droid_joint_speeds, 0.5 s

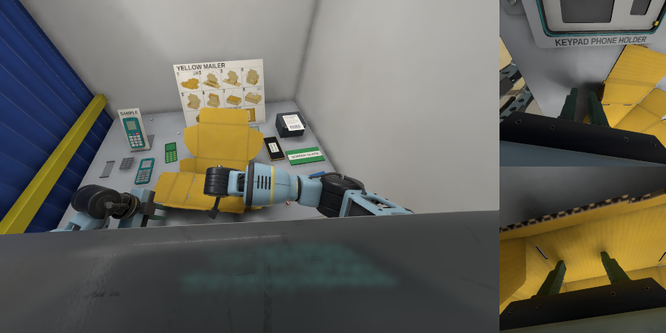R joints 59 2 -84 90 30 -94 91, 400 57 868, 38 -5 -92, 14 99 0, 66. L joints 0 29 2 126 -136 98 102, 321 285 881, 22 -29 -93, 96 -10 26, 21. Torso joints 519. Base. Camera 82 -4 1435, 61 -3 -79, -5 -100 0

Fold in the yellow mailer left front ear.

[-0.01, 0.00, -0.01, -0.02, -0.01, 0.02, 0.00, 0.40, 0.41, 0.02, -0.27, -0.35, 0.00, -0.04, 0.06, 0.80, 0.001, 0.000, 0.000, 0.000]
